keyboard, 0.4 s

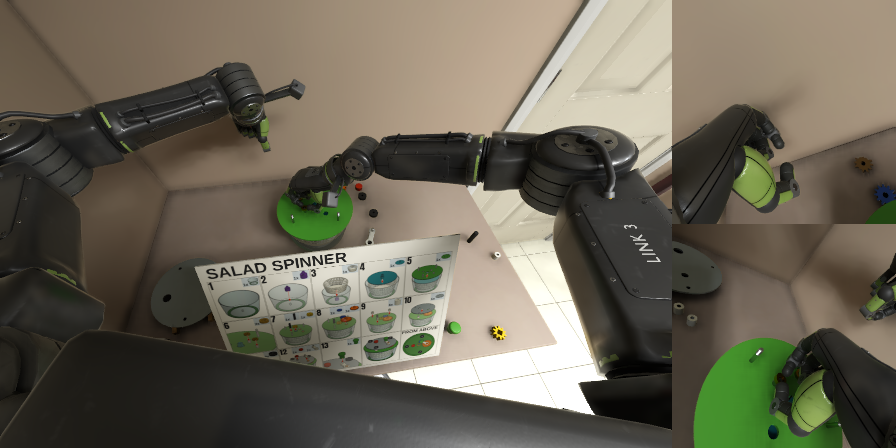R -77 496 381, -13 99 -2, -92 -11 39, 3, tips 19 34 105, 18 59 109, 7 45 63, -11 43 56, -22 42 51. L -184 417 529, 0 100 1, 34 1 -94, 9, tips 17 -30 106, 18 -65 108, 6 -44 74, -10 -40 66, -22 -39 60. Base. Head 9 56. Camera 609, 0 83 56, 100 0 0

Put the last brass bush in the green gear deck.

R> f6 x3 thumb -2 -4 2 index -1 3 2
